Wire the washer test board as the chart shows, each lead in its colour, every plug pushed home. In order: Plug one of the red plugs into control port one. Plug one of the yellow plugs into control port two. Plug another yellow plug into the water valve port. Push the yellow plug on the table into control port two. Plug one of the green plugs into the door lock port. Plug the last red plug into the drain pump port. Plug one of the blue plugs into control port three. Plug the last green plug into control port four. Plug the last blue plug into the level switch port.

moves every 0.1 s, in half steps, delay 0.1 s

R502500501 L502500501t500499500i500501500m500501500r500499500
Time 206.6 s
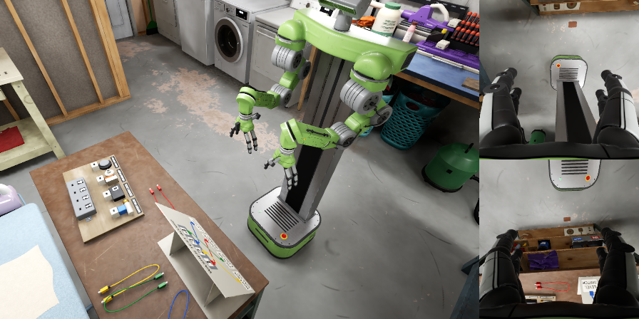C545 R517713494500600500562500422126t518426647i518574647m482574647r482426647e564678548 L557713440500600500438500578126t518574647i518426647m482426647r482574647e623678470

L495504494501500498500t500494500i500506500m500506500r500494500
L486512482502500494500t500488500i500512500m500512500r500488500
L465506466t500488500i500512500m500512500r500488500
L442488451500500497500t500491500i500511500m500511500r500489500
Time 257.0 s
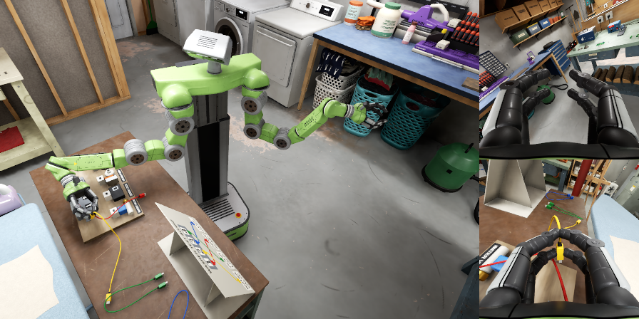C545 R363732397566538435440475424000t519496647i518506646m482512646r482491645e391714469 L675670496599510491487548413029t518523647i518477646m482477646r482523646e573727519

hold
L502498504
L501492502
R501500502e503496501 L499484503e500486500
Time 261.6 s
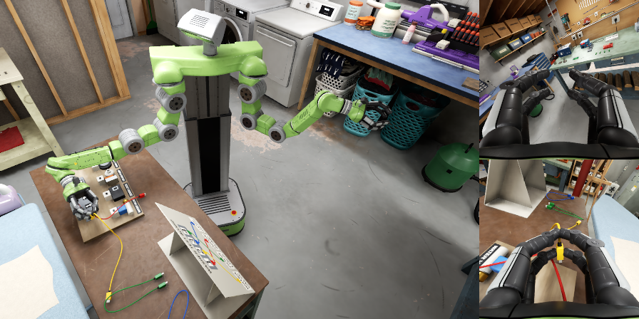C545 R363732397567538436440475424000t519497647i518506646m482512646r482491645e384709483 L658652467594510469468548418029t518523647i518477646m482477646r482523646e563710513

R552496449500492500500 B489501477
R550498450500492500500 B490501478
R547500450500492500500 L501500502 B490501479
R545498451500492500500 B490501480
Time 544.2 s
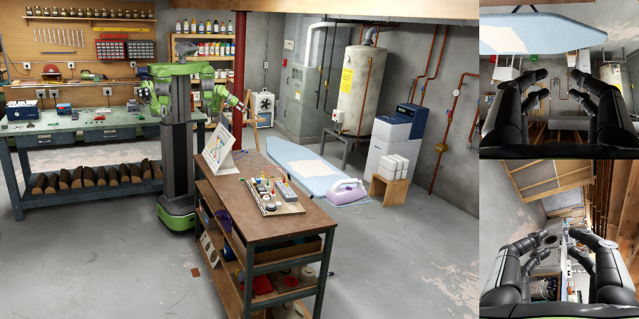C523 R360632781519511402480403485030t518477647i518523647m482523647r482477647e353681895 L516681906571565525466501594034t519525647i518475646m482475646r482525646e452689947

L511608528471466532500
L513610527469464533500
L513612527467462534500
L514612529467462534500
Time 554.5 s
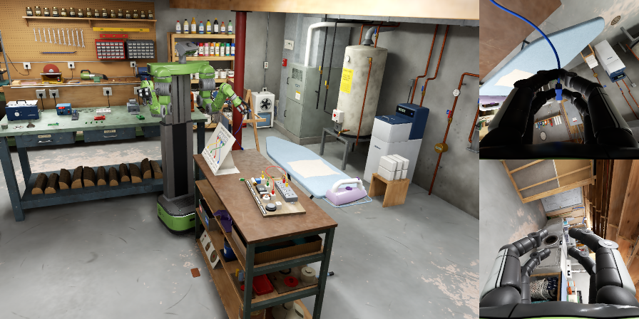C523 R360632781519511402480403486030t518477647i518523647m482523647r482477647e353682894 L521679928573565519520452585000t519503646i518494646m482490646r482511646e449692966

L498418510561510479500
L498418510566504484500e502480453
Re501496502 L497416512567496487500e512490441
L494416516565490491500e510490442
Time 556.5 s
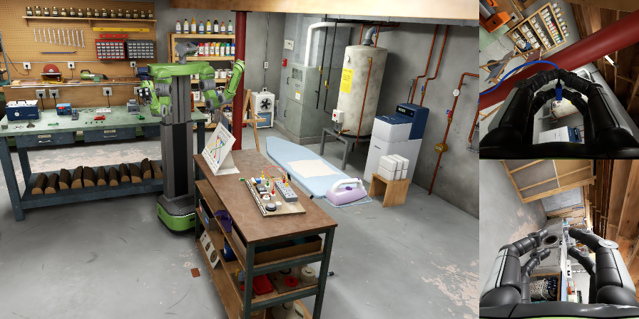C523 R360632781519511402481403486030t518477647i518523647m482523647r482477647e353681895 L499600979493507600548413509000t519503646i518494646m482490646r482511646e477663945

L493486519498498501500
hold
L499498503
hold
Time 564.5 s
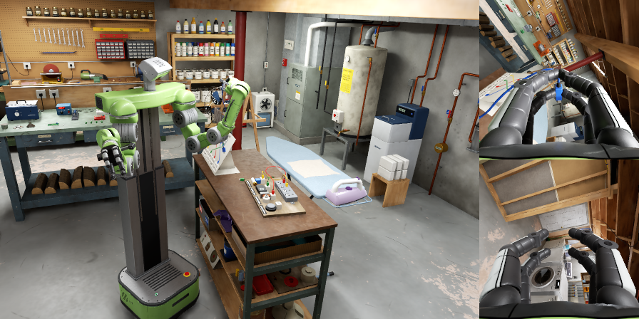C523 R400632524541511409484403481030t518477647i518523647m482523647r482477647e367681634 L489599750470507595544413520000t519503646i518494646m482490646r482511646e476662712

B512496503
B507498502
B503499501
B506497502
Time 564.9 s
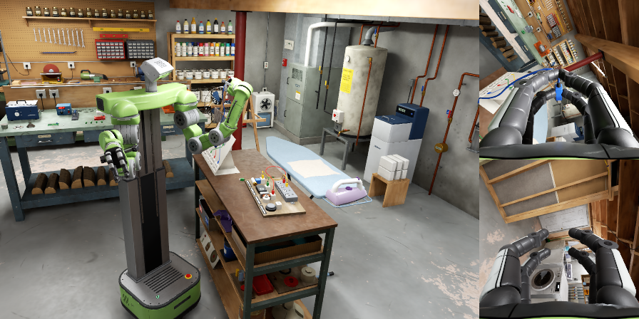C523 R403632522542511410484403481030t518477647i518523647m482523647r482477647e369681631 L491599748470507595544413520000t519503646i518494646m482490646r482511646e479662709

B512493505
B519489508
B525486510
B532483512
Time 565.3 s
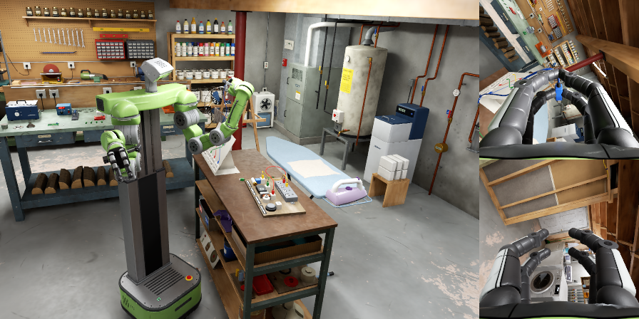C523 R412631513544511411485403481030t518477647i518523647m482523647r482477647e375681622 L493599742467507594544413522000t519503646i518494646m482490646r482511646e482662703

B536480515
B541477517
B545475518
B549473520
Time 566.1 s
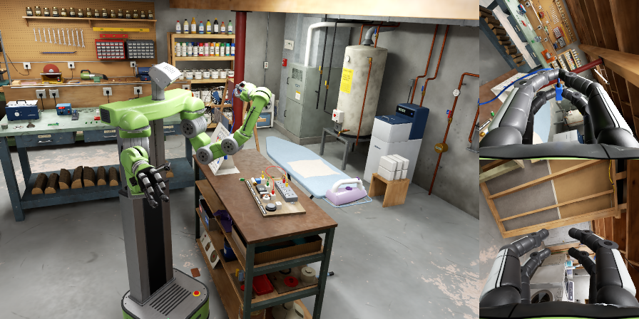C523 R452632476554511416487403479030t518477647i518523647m482523647r482477647e404681579 L508599712457507590541413526000t519503646i518494646m482490646r482511646e501662672

B555470522
B553471522
B551473521
B549474520
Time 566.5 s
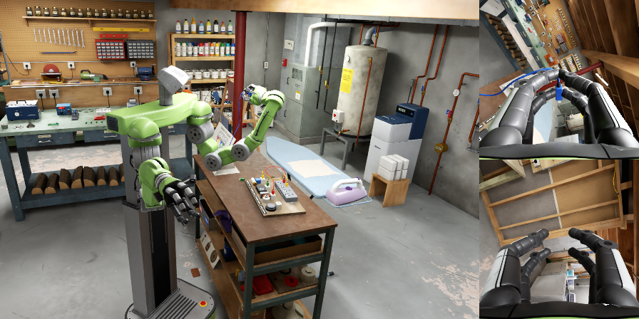C523 R478632456559511420489403479030t518477647i518523647m482523647r482477647e423681557 L518599695451507587539413529000t519503646i518494646m482490646r482511646e514662655

B545475518
B540477516
B536480515
B530484512
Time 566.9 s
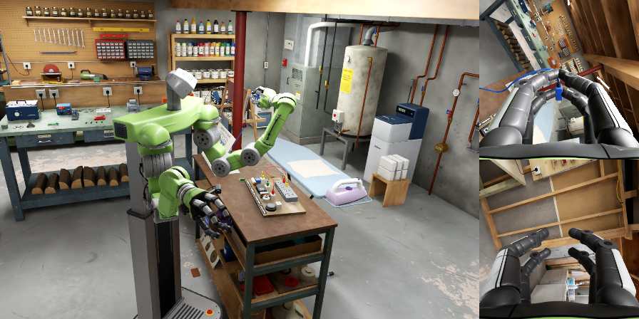C523 R499632442563511423490403478030t518477647i518523647m482523647r482477647e438681540 L526599683447507584538413531000t519503646i518494646m482490646r482511646e524662643

B525487510
B518490508
B512493505
hold
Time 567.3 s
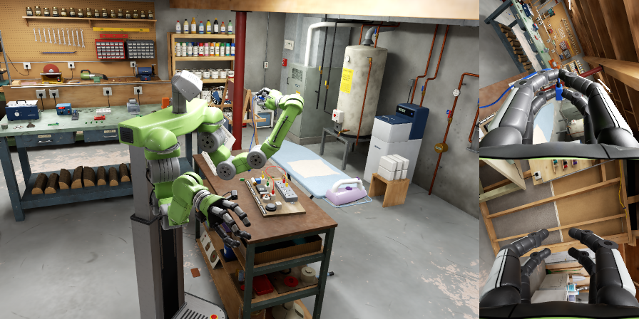C523 R509632436565511425490403478030t518477647i518523647m482523647r482477647e446681532 L531599678445507583537413532000t519503646i518494646m482490646r482511646e529662638

hold
hold
hold
hold
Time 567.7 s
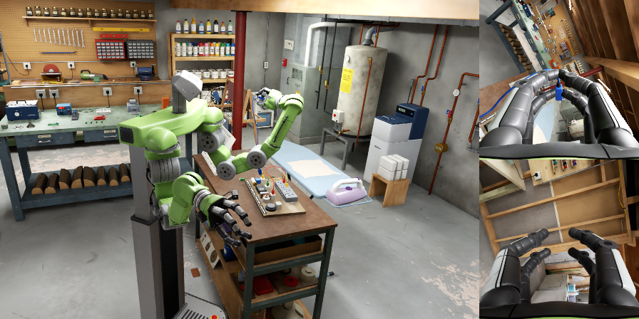C523 R508631437565510425490403478030t518477647i518523647m482523647r482477647e446681532 L530599678445507583537413532000t519503646i518494646m482490646r482511646e529662637

hold
hold
hold
hold
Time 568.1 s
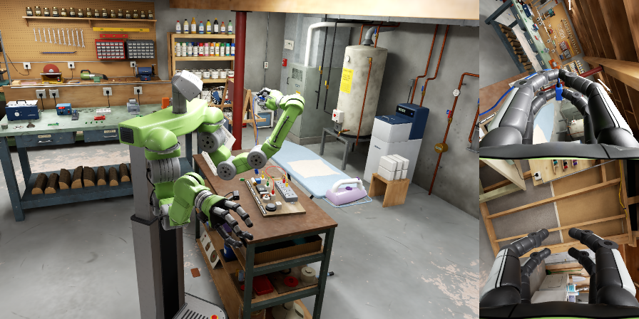C523 R509632436565511425490403478030t518477647i518523647m482523647r482477647e446681532 L531599677445507583537413532000t519503646i518494646m482490646r482511646e529662637

hold
hold
hold
R500506502e502506498 L500506502e502508498
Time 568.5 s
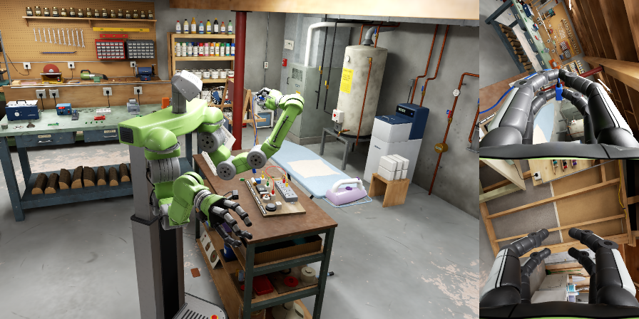C523 R509632436565511425490403478030t518477647i518523647m482523647r482477647e446681532 L530599678445507583537413532000t519503646i518494646m482490646r482511646e529662637

R500518502e502518498 L500518502e502518500
R498530502e502530498 L498530502e500530500
R498538502e500538500 L498540502e500540500
R498546502e500546502 L498548502e500548500
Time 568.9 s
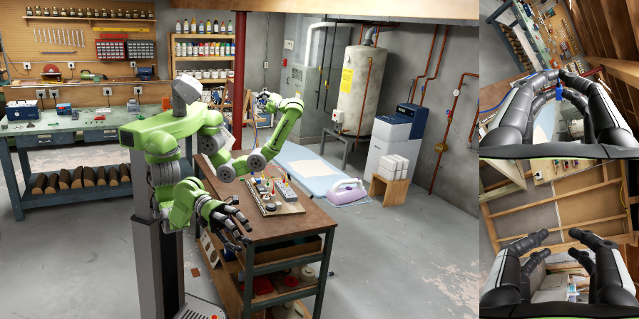C523 R509638436565511425490403478030t518477647i518523647m482523647r482477647e446687532 L531605678445507583537413532000t519503646i518494646m482490646r482511646e529668637

R498552502e500550502 L498554502e500554500
R498550502e500550502 L498550504e500550500
R498544502e502544500 L498544504e502544500
R498538502e502542498 L496540502e502542500
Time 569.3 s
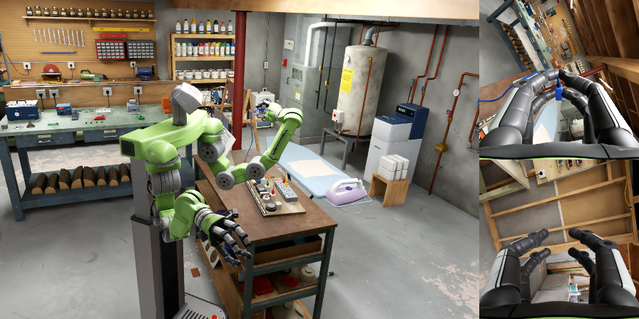C523 R509650436565511425490403478030t518477647i518523647m482523647r482477647e446698533 L531617678445507583537413532000t519503646i518494646m482490646r482511646e529679637

R498538504e502542498 L496540502e502542498
R498540504e502542498 L498542502e502542500
R498540502e502542498 L498542502e500540500
R498540502e502540498 L498540502e500540500
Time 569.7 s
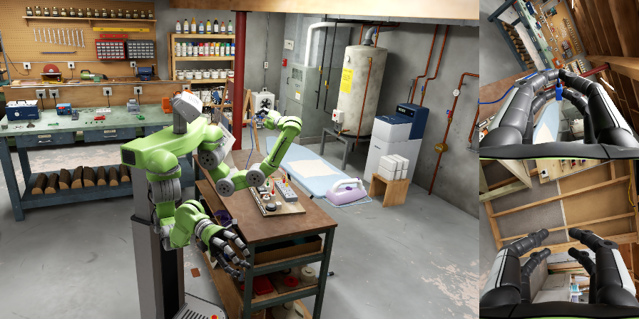C523 R509659436565511425490403478030t518477647i518523647m482523647r482477647e446707532 L530626678445507583537413532000t519503646i518494646m482490646r482511646e529688637

R498538502e500540500 L498538504e502540500
R498538502e500540500 L498540504e502542500
R498538502e502540500 L498540502e502540500
R498538502e502540500 L498540502e500540500
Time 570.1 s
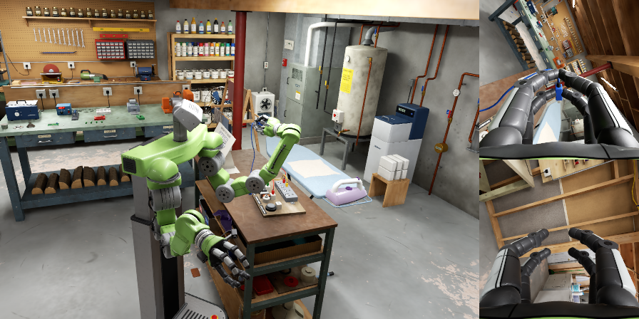C523 R509667436565511425490403478030t518477647i518523647m482523647r482477647e446716532 L530634678445507583537413532000t519503646i518494646m482490646r482511646e529697637

R498538502e502540498 L498538502e500538500
R498534502e502536498 L498534502e502536500
R498524502e502530496 L498526502e504528498
R498512502e504520494 L498514504e504518498
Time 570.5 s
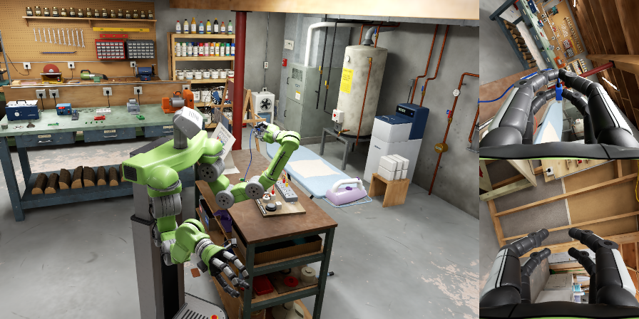C523 R509675436565511425490403478030t518477647i518523647m482523647r482477647e446724532 L530642678445507583537413532000t519503646i518494646m482490646r482511646e529705637

Le502506500
Re502502500 L498502502e502502498
Le502504500
hold
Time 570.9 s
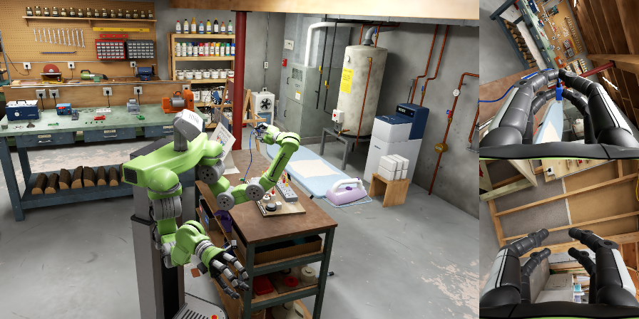C523 R509675436565511425490403478030t518477647i518523647m482523647r482477647e446725532 L530642678445507583537413532000t519503646i518494646m482490646r482511646e530706637

hold
hold
E512496
E537488
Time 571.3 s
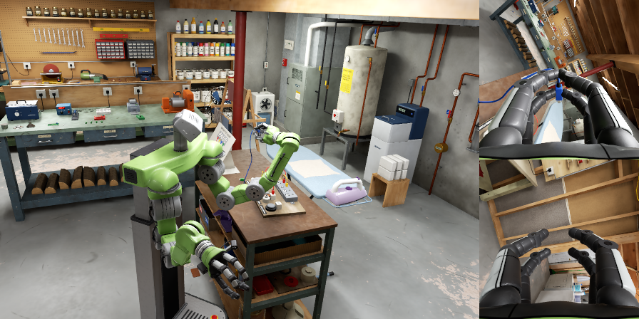C523 R509675436565511425490403478030t518477647i518523647m482523647r482477647e446725532 L531643678445507583537413532000t519503646i518494646m482490646r482511646e530706637

E564479
E579474
E570477
E545485
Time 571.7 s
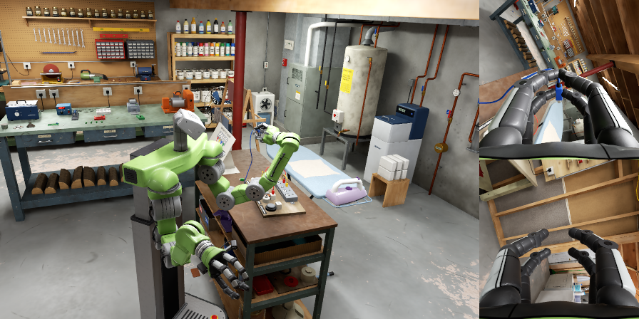C523 R509675436565511425490403478030t518477647i518523647m482523647r482477647e446725532 L530643678445507583537413532000t519503646i518494646m482490646r482511646e530706637

hold
hold
hold
hold
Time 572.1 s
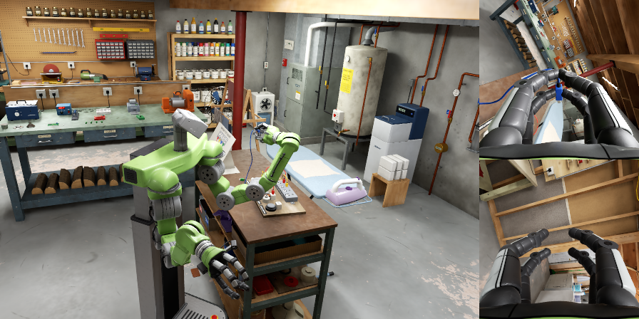C523 R509675436565511425490403478030t518477647i518523647m482523647r482477647e446725532 L530643678445507583537413532000t519503646i518494646m482490646r482511646e530706637

hold
hold
hold
hold
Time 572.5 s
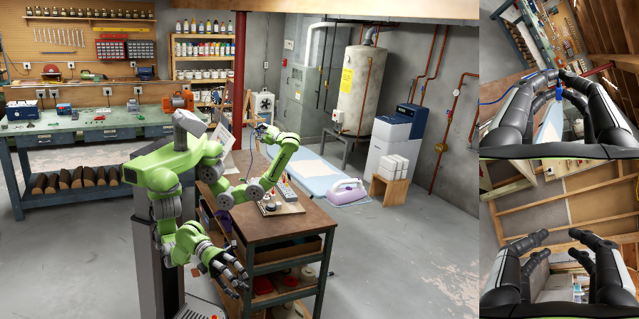C523 R509675436565511425490403478030t518477647i518523647m482523647r482477647e446725532 L530643678445507583537413532000t519503646i518494646m482490646r482511646e530706637

hold
hold
hold
hold
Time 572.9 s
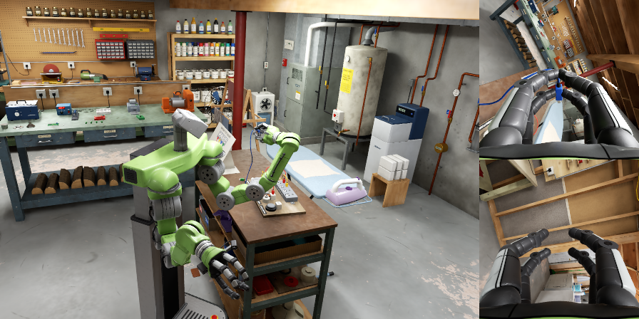C523 R509675436565511425490403478030t518477647i518523647m482523647r482477647e446725532 L530643678445507583537413532000t519503646i518494646m482490646r482511646e530706637

hold
hold
hold
hold
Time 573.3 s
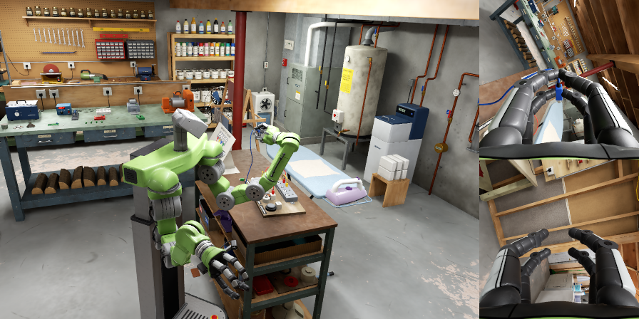C523 R509675436565511425490403478030t518477647i518523647m482523647r482477647e446725532 L530643678445507583537413532000t519503646i518494646m482490646r482511646e530706637

hold
hold
hold
hold
hold
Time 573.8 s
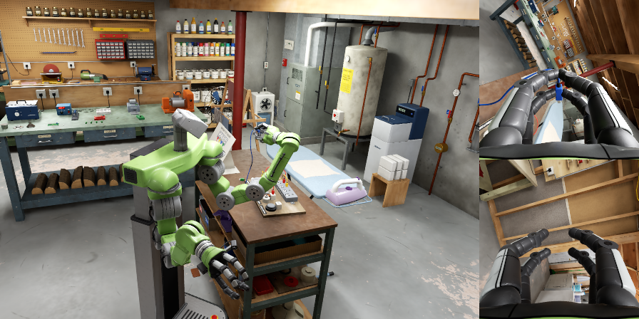C523 R509675436565511425490403478030t518477647i518523647m482523647r482477647e446725532 L530643678445507583537413532000t519503646i518494646m482490646r482511646e530706637

hold
hold
hold
hold
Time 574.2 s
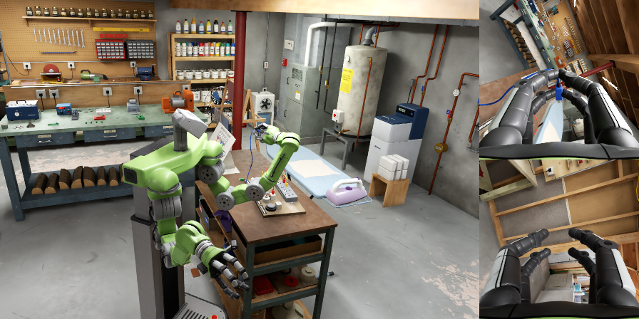C523 R509675436565511425490403478030t518477647i518523647m482523647r482477647e446725532 L530643678445507583537413532000t519503646i518494646m482490646r482511646e530706637

hold
hold
hold
hold
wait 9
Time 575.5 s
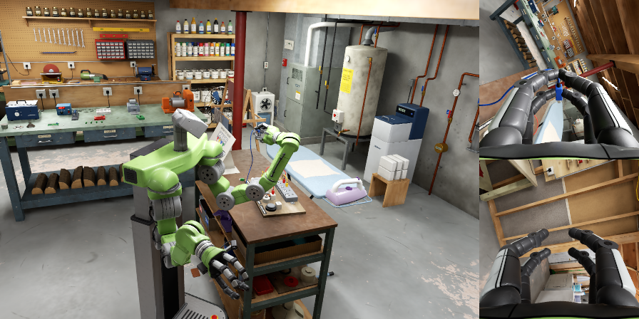C523 R509675436565511425490403478030t518477647i518523647m482523647r482477647e446725532 L530643678445507583537413532000t519503646i518494646m482490646r482511646e530706637

hold
hold
hold
hold
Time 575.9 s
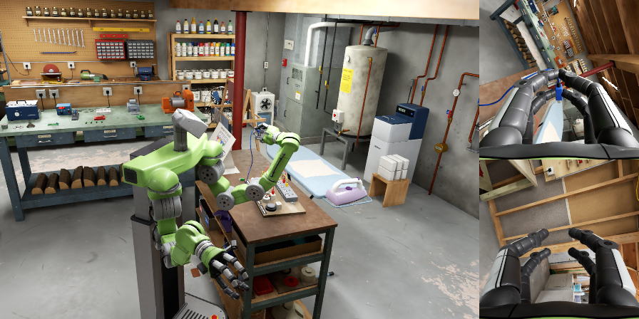C523 R509675436565511425490403478030t518477647i518523647m482523647r482477647e446725532 L530643678445507583537413532000t519503646i518494646m482490646r482511646e530706637

hold
hold
hold
L497518501
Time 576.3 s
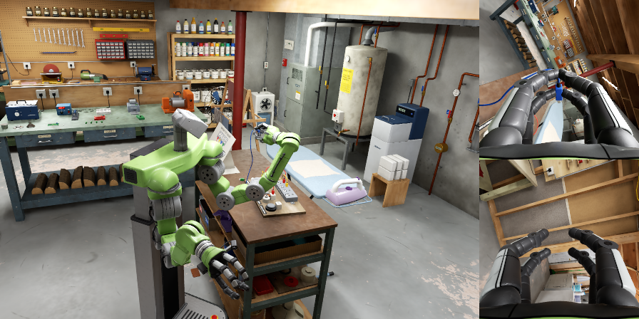C523 R509675436565511425490403478030t518477647i518523647m482523647r482477647e446725532 L530643678445507583537413532000t519503646i518494646m482490646r482511646e530706637

L494540499
L492562498
L492576498
L495588497
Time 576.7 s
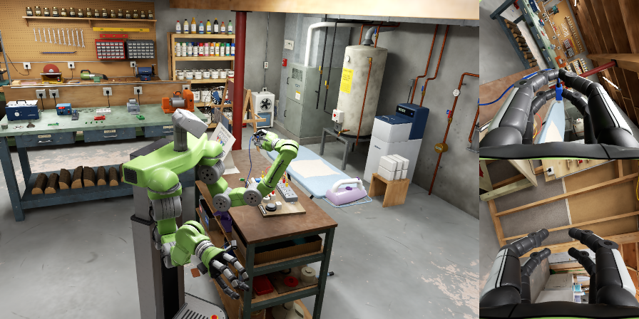C523 R509675436565511425490403478030t518477647i518523647m482523647r482477647e446725532 L529655677445506583537413531000t519503646i518494646m482490646r482511646e526717638

Re499500502 L494596499e486586502
Re499498502 L500600504e496592505
Re498498499 L511596514e502584510
Re500500500 L530584534497500501500e508564521
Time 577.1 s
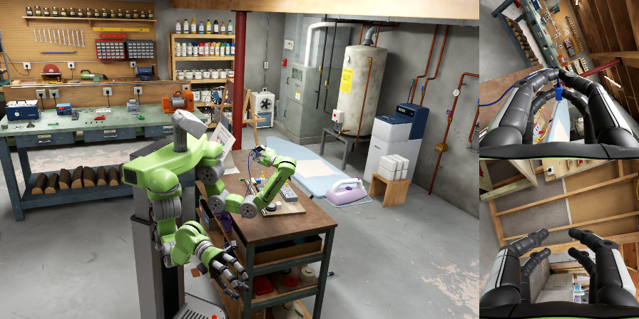C523 R509675436565511425490403478030t518477647i518523647m482523647r482477647e446724532 L530676678445506583538413531000t519503646i518494646m482490646r482511646e523736639

R498500504e502502501 L549570552496500505500e512546530
Re501502498 L557556562492504512500e509526533
L560550566489508519500e502518534
L561548567487512527500
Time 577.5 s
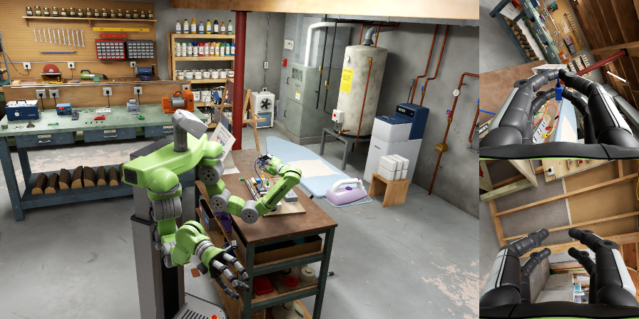C523 R509676436565511425490403478030t518477647i518523647m482523647r482477647e446725532 L544691692447504585549420534000t519503646i518494646m482490646r482511646e524744646

L562544565486514533500
L564544566485514537500
L564544566485516537500
L565544564484518539500
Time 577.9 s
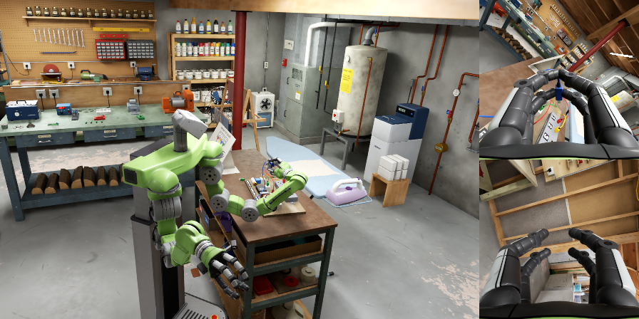C523 R509676436565511425490403478030t518477647i518523647m482523647r482477647e446725532 L556700704454501589569437536000t519503646i518494646m482490646r482511646e524746652

L565546564483518541500
L563546563483518541500
L563548563483518541500
L561550562483518541500
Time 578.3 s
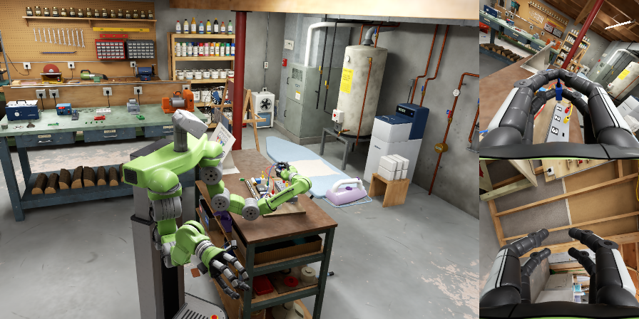C523 R509675436565511425490403478030t518477647i518523647m482523647r482477647e446725532 L572712720465500594589470533000t519503646i518494646m482490646r482511646e525746657

L560552559484518539500
L561558558486518535500
L559560554487516532500
L550570548489514528500
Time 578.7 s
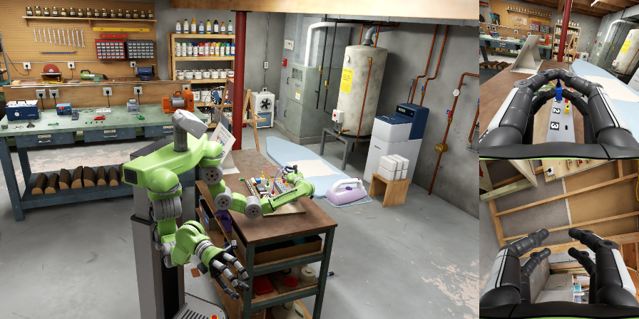C523 R509675437565511425490403478030t518477647i518523647m482523647r482477647e446725532 L585726733474502597597497526000t519503646i518494646m482490646r482511646e528746662

L539578538491512520500
L523580522494508513500
L510574507
L502558501
